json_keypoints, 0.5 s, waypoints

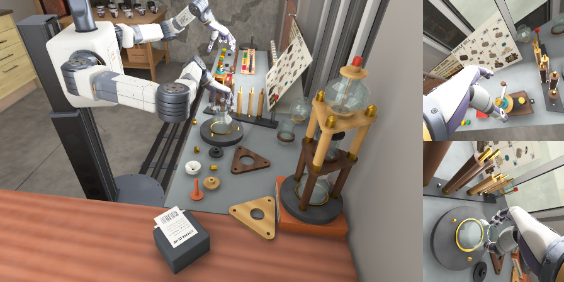R 556 -86 127, 10 -32 -94, 95 30 0, 44, tips 15 16 125, 24 75 125, 6 75 125, -10 42 56, -22 42 51. L 582 226 283, 0 0 -100, -100 0 0, 96, tips 15 12 123, 23 -106 124, 6 -106 125, -10 -40 66, -21 -39 60. Base. Camera 425 -1056 710, 7 79 -61, 100 -9 0
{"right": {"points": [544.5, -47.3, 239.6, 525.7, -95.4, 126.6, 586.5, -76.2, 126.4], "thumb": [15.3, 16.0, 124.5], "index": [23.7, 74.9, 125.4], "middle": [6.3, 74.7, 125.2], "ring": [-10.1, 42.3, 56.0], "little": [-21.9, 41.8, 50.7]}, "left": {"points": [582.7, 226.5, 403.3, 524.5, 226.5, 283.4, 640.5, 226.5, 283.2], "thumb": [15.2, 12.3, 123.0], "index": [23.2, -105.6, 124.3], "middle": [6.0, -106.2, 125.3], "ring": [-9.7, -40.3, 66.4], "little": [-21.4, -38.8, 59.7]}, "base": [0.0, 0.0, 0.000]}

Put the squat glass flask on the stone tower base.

{"right": {"points": [542.3, -45.4, 239.5, 530.9, -91.4, 126.5, 577.7, -76.7, 126.5], "thumb": [15.0, 23.5, 123.5], "index": [23.7, 70.9, 124.9], "middle": [6.3, 70.7, 124.7], "ring": [-10.3, 42.5, 55.8], "little": [-21.5, 41.8, 50.6]}, "left": {"points": [582.5, 226.7, 403.3, 524.4, 226.6, 283.4, 640.4, 226.7, 283.3], "thumb": [15.1, 12.0, 123.1], "index": [22.4, -105.4, 124.3], "middle": [4.5, -106.2, 125.3], "ring": [-9.7, -40.4, 66.2], "little": [-21.2, -38.5, 60.5]}, "base": [0.2, 0.4, 0.001]}
